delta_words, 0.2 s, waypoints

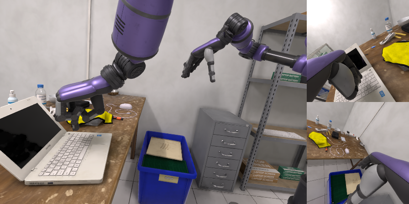R 284 17 952, 0 100 0, -70 0 72, 168, tips 26 -19 216, 37 182 218, 7 183 219, -22 184 213, -49 181 180. L -278 265 557, -15 99 5, 98 14 17, 0, tips 37 -77 140, 30 -83 218, 10 -77 130, -17 -70 116, -39 -68 104. Camera 350, 3 22 97, 99 -13 0

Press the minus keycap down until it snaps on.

R right 0 tipaway 0 L left 10 down 24 away 4 tipleft 4t500500500i500499500m500500500r500500500l500500500
